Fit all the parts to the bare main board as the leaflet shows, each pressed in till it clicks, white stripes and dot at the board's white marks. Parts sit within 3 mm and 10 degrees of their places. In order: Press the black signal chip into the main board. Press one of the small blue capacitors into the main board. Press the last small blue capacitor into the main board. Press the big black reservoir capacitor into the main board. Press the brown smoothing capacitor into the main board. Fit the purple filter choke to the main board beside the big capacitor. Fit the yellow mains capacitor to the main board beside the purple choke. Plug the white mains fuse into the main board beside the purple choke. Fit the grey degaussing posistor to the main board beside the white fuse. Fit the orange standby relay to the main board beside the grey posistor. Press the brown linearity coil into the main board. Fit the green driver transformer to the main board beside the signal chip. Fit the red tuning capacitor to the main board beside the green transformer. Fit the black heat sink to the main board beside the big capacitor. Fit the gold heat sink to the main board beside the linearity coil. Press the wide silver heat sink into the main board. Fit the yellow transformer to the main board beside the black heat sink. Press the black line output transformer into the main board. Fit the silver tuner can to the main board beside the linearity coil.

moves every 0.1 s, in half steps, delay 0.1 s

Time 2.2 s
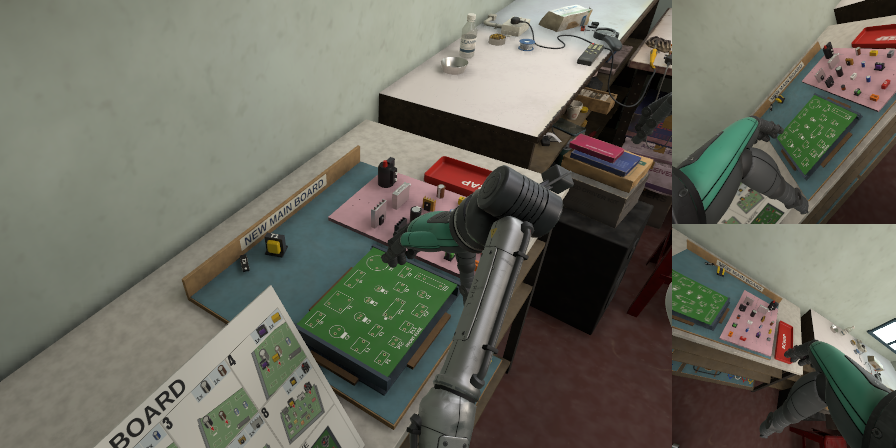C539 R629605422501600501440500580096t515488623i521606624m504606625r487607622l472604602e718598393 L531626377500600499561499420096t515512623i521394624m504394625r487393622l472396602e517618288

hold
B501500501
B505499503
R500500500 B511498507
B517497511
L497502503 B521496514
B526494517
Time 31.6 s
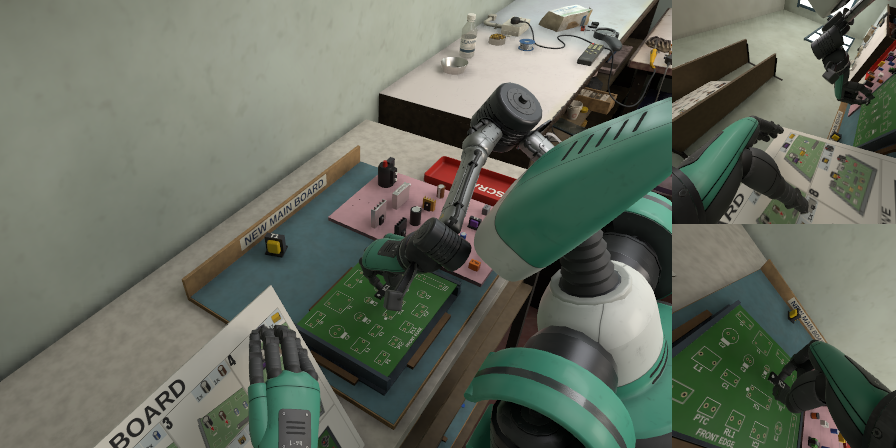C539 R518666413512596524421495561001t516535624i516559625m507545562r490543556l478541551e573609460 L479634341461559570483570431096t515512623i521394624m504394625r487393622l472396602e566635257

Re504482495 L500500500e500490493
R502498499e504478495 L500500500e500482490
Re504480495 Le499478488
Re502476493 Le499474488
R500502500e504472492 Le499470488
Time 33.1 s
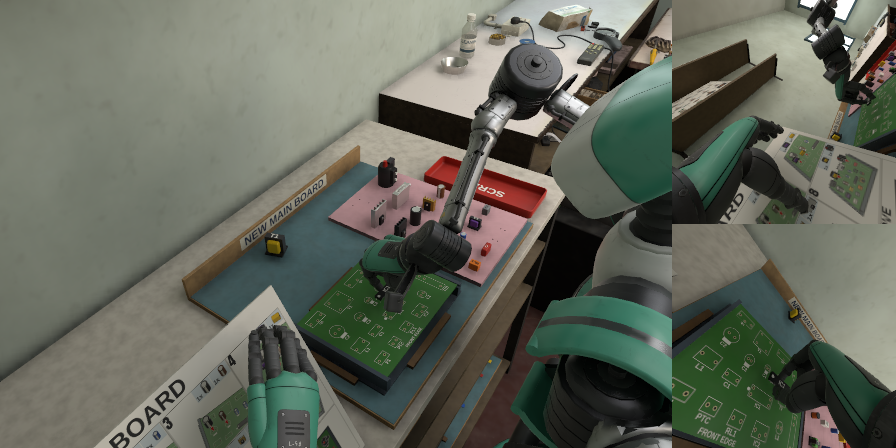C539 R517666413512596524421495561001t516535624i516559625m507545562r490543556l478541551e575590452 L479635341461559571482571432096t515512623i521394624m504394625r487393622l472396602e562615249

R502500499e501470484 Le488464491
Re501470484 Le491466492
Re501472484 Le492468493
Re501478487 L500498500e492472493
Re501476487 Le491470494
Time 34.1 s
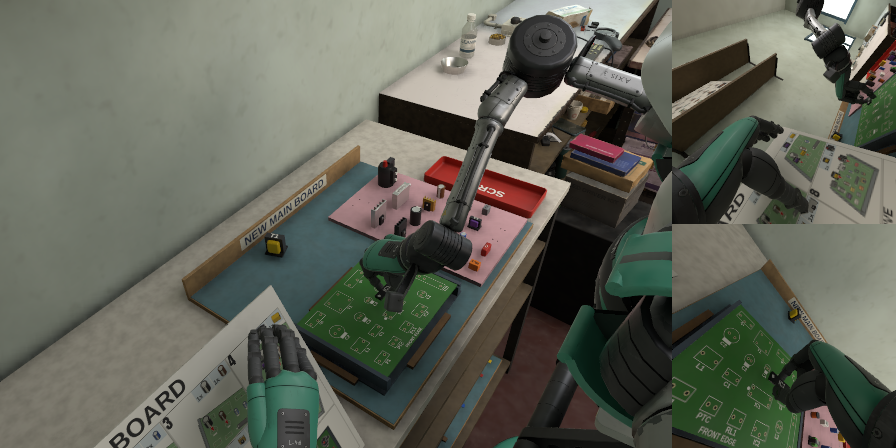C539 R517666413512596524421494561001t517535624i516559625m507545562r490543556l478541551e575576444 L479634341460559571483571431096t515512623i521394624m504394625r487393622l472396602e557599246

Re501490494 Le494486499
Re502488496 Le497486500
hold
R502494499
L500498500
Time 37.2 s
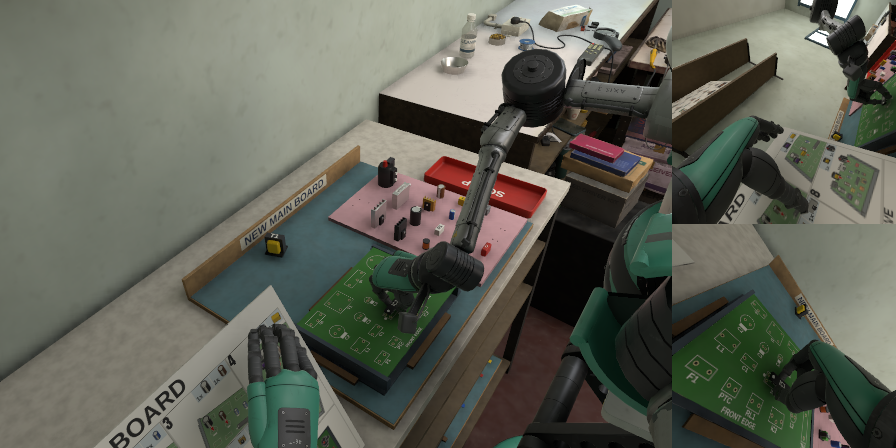C539 R521673411512596526420493560002t516535624i516559625m507545562r490543556l478541551e577590447 L479634341460559570483571431096t515512623i521394624m504394625r487393622l472396602e555595246

hold
hold
Rt504525489i504474488m500500501r500500501e506518505
Rt506536480i508464478e518550514
R499500498t506537480i507463478e527574517
Rt506537480i508462477e531582515
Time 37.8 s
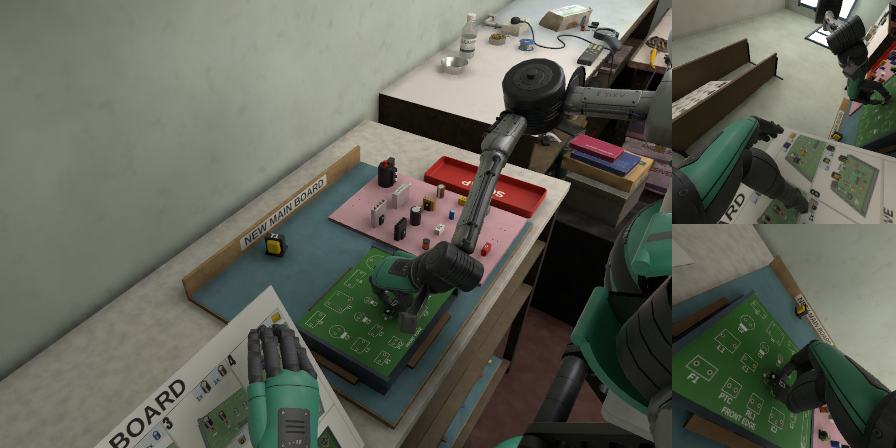C539 R521673410512596526420494560000t516536624i516558625m507545563r490543556l478541551e579594448 L479634341460559570483571431096t515512623i521394624m504394625r487393622l472396602e555595246

Rr499500499e533582508
Rt505537480e536580501
R500498503e536578495
Re536576488
Rt504533483i508465480m500500499e534574482
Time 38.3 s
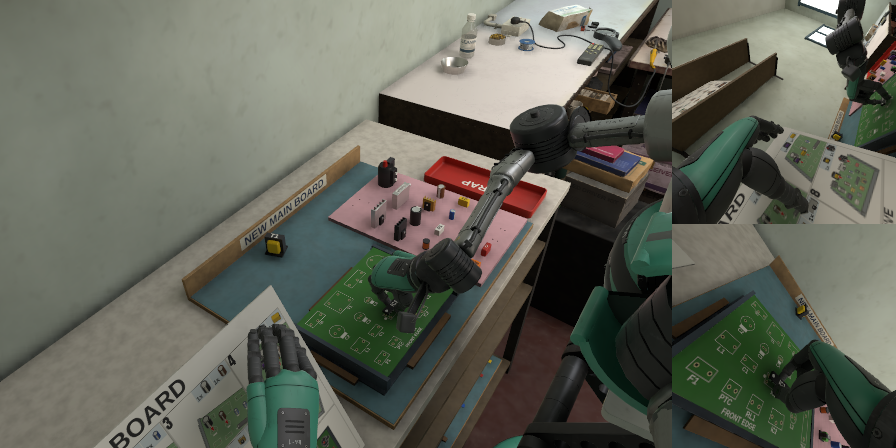C539 R521673410512596526420494560000t517536624i516558625m507545563r489543556l478541551e587615449 L479634341460559570483571431096t515512623i521394624m504394625r487393622l472396602e555595246

R500500500t501516494i503483493m500500499e525552484
R500504500t500499500i500501500m500500501
Rm500500501
Rt500499500i500502500
R500498500t501498500i500501500
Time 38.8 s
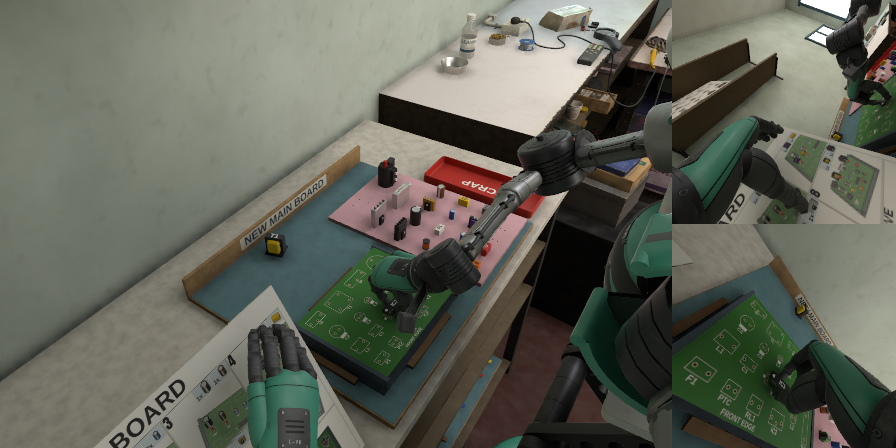C539 R521673411512596526420494560003t516534624i516561626m507545564r489543556l478541551e592625447 L479634341460559570483571431096t515512623i521394624m504394625r487393622l472396602e555595246

R500498500498500501500t501496500i500503500
R501494502494502505500t499493500i499505500m500501503r500500503l500500503
R501490502486502508500t498495500i499504500m500499507r500499504l500499503
R502488503480500510500m500499504r501498507l501498506
R504486505476500511500t499500500m500497505r500499504l500499504
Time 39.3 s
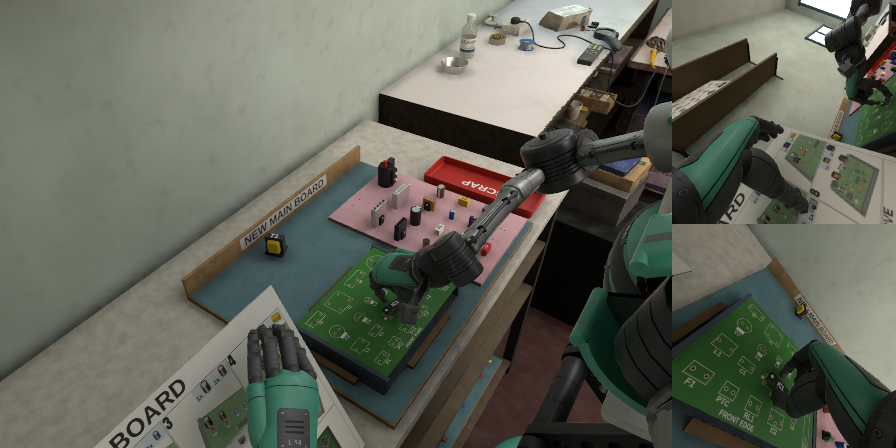C539 R521672410509598520421495560012t516528624i515566626m507544568r490542559l478541553e594626448 L479634341460559570483571431096t515512623i521394624m504394625r487393622l472396602e555595246

R504486505474500512500i500499500m499500505r500501504l500500503
R501488504475498513500r500500502l500500502
R501492502483474507500r500500502
R501496502492440503500m500500502e543474548
R501498502498418501500r500499501l501500501
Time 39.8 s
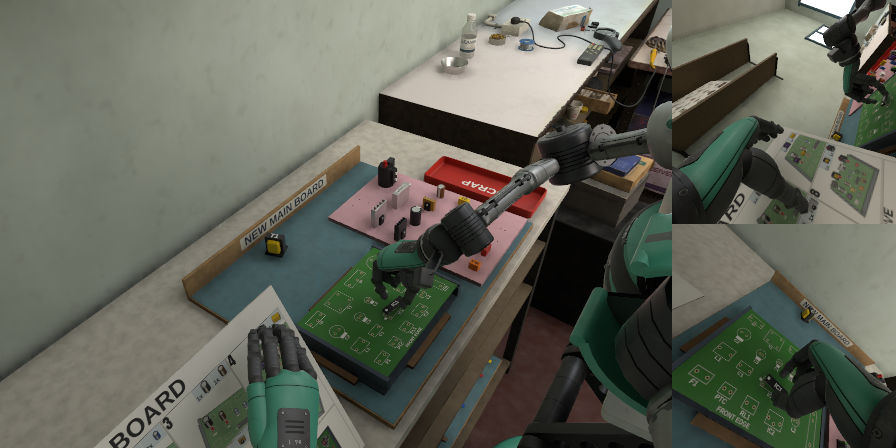C539 R521670410500600501414499551011t515528624i515566626m506544573r490541564l478540558e604627455 L479634341460559570483571431096t515512623i521394624m504394625r487393622l472396602e555595246

R501498502500412500500r500499501
R501498502500412500500
R501500502500412500500r500500501l500499501e521454535
R500500500500410500500r500500501
R498500501500410500500
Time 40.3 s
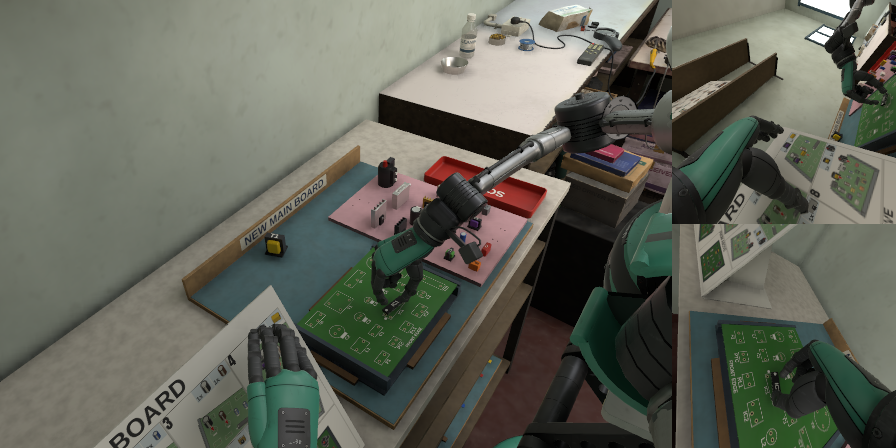C539 R522670411500600501403500476011t515528624i515565626m506543574r490540566l479539559e612617466 L479634341460559570483571431096t515512623i521394624m504394625r487393622l472396602e555595246

R498500501500412500500
R500500503500414500500
R498498501498436501500
R499498498498468501500
hold
